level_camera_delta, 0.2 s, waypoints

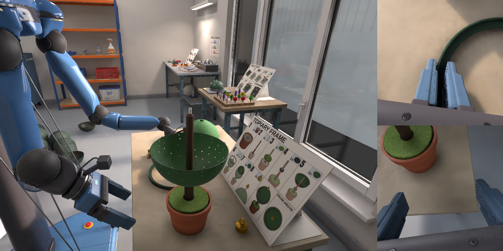R -156 411 431, 67 71 24, 33 0 -94, 94. L 9 577 933, 60 71 -37, -53 0 -85, 13. Base. Camera 595, 0 39 92, 100 -1 0

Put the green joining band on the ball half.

R500500500 L500494500500500500487 B500500500
